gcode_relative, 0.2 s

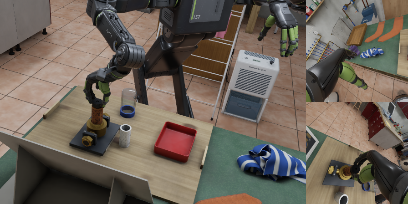R 400 -578 165, 3 1 -100, -86 -51 -3, 26, tips 15 27 124, 24 69 125, 6 67 124, -10 40 65, -21 39 58. L 505 -12 363, 0 0 -100, -100 0 0, 96, tips 15 12 123, 21 -106 124, 4 -106 125, -13 -107 122, -28 -104 102. Base. Camera 1204 -847 777, -71 41 -57, 42 90 12

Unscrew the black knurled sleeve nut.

T1 G91 G1 X0.0 Y0.0 Z0.0 A0.0 B0.0 C0.0 S10.2
T1 M100 (thumb) 0.4 4.6 -2.4
T1 M100 (index) -0.9 -3.1 -1.4
T1 M100 (middle) 0.0 -2.3 -1.8
T1 M100 (ring) 0.0 0.0 -1.3
T1 M100 (little) -0.4 0.0 -1.2
